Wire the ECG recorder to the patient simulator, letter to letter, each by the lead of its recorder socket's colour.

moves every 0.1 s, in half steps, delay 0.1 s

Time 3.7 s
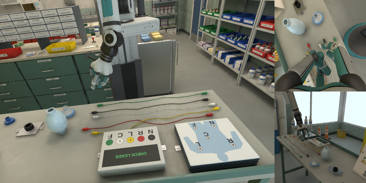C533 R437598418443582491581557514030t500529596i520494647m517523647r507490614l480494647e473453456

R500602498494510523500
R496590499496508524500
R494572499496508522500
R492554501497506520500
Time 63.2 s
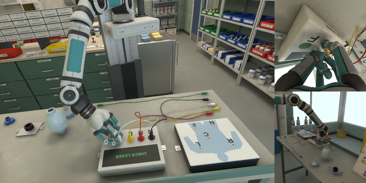C533 R469620358562577485577436491022t500531590i520492647m497490625r508487608l480494647e450502440

R505476497508492499500i499502500
R502486500506494499500i498503499
hold
hold
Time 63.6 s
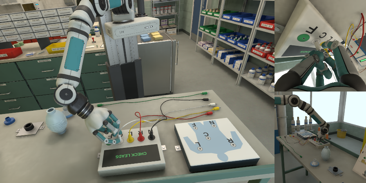C533 R469616357563577493577437491022t500532591i520493647m497490625r508487608l480494647e450504439

hold
Ri490504498l510503498
Ri483506491l517505491
Ri483506490l517505490
Ri484505489l516505489
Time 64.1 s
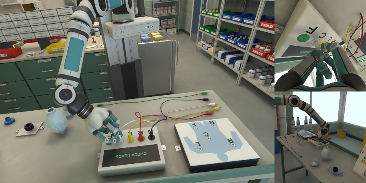C533 R469616357563577493577436491022t500531590i510497643m497490625r508487608l490497643e450504439

Ri484504489l516503489
Ri484503489l516502489
hold
hold
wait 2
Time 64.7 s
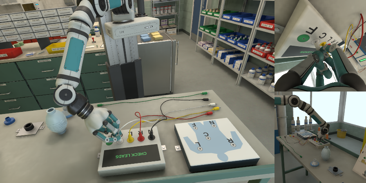C533 R469616357563577493577436491022t500531591i510498642m497490625r508487608l490499643e450504439

hold
R502494502
hold
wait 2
R499504504
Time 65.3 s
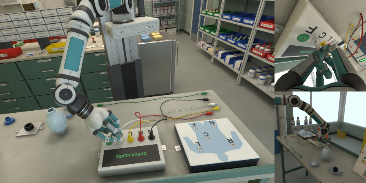C533 R469615357563577493577436491022t500532591i510498642m497490625r508487608l490499643e450504439

R499512506
R499516506
R499520506
R499522506
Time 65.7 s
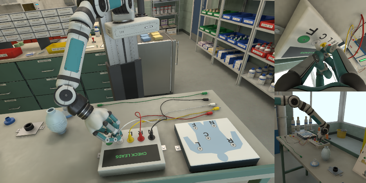C533 R469617357563577493577436491022t500531591i509503641m497490625r508487608l490503641e450506439

R499522506
R501524506i485495492l514494493
R503526509
Ri484496492l515495492
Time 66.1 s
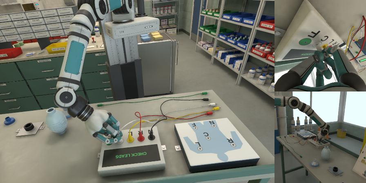C533 R469619357563577492576436492022t500532591i510506640m497490625r508487608l491506640e450508439

hold
Ri485495492
hold
R505514507
R505506507
R505496505
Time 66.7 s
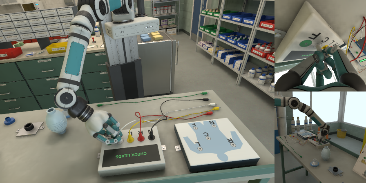C533 R469619357564577492576436492022t500531591i509507640m497490625r508487608l491507639e450508439

R503488505
R503486505
R500490502
R497494504l513499492
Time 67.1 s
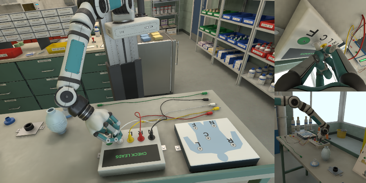C533 R470617357563577493577436491022t500532591i506502640m497490625r508487608l494502640e451506439

Rl513500491
hold
Ri508497504l492497504
Ri508497501l492497501
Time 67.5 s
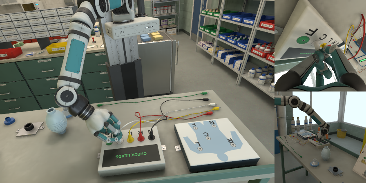C533 R470617357563577493577436491022t500531591i506501640m497490625r508487608l493502640e451505439

hold
Ri508498500l492497500
Ri511496504l489495504
Ri507496505l493495505
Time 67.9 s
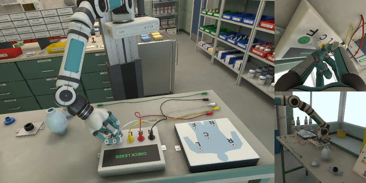C533 R469617357563577493577436491022t500532591i515498641m497490625r508487607l484499641e450505439

Ri503496504l498496504
Ri499498502l501498502
Ri498499501
Rl501500501
hold
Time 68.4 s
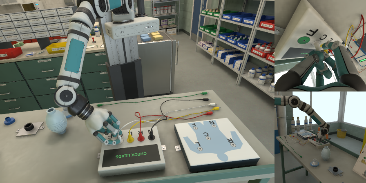C533 R469617357563577493577436491022t500531591i520494646m497490625r508487608l480494646e450505439

hold
hold
R495478503500500510500
R489456506502498523500
R484436511503496531500
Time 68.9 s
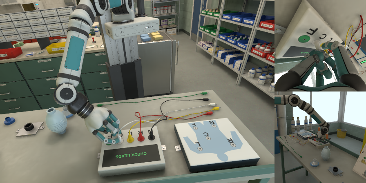C533 R468614357559580493580440491022t500532591i519494646m497490625r508487607l480494647e451503439

R480434525504496535500
R475438542504496535500
R472450558504496537500
R472468570504496537500
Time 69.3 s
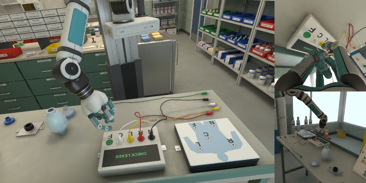C533 R462601366534594497594466492022t500531590i519494646m497490625r508487608l480494647e456476444

R475482579504496537500
R476496585502494537500
R477504585502494537500
R482512584504496537500
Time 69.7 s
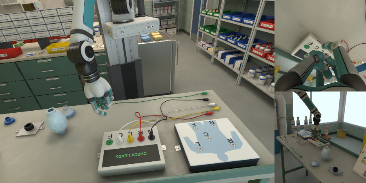C533 R456599381511599499599489495022t500532591i519494646m497490625r508487607l480494647e460464450

R482516584504496539500
R484520582502496537500
R484522581502496537500
R484526581502496535500
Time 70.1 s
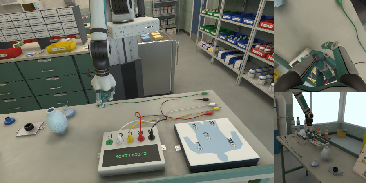C533 R451604400481598500598519498022t500531591i519494646m497490625r508487607l480494647e467456454

R483526576500498535500
R481528578500498535500
R480530580500496536500
R481534578500496538500
